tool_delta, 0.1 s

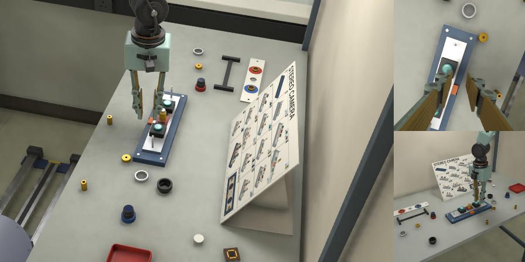R -73 942 1123, 1 100 -3, -100 1 1, 32. Base. Camera 1851, 5 67 74, 100 -8 0

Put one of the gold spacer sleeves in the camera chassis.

R479546496499504500500
